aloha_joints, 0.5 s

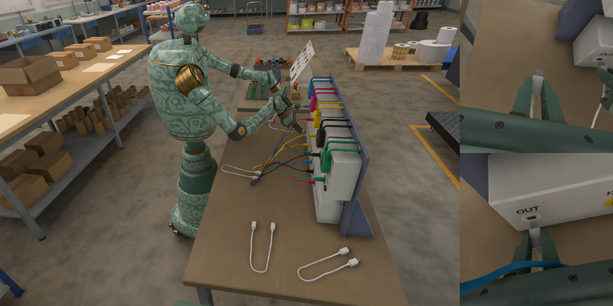R joints 36 7 -41 83 20 -94 81, 595 -126 925, 65 -18 -74, -25 -97 2, 15. L joints 59 24 -68 93 54 -77 64, 585 52 992, 61 -25 -75, -39 -92 -1, 15. Torso joints 409. Base. Camera 134 -1315 1674, 5 81 -58, 99 -9 -5
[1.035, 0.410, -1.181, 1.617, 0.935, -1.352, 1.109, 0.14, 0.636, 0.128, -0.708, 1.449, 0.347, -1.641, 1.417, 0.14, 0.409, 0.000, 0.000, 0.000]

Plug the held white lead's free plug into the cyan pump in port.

[1.035, 0.411, -1.180, 1.616, 0.936, -1.351, 1.107, 0.00, 0.651, 0.119, -0.709, 1.423, 0.345, -1.627, 1.411, 0.00, 0.409, 0.000, 0.000, 0.000]
